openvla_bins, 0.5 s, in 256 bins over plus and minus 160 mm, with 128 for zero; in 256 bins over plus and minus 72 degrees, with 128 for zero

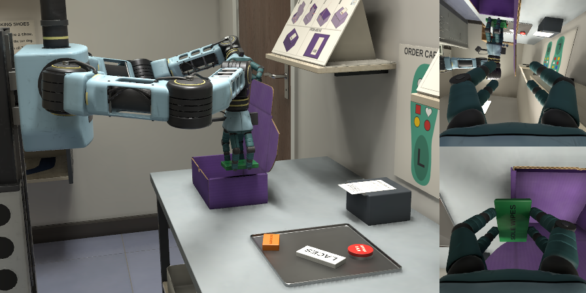R 47 38 1522, 3 97 23, -25 -22 94, 50, tips 19 -32 131, 19 33 131, -19 33 131, -19 -33 131. L 77 -190 1739, 19 55 -82, 97 2 23, 52, tips 19 34 131, 19 -34 131, -19 -34 131, -19 34 131. Base. Camera 1326, -3 -97 -24

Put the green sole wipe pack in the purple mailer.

131 159 180 128 130 128 79 128 128 128 128 128 128 128 128 128 128 128 128 128 128 129 128 128 128 119 128 128 128 128 128 128 128 128 128 128 128 128 128 128 128
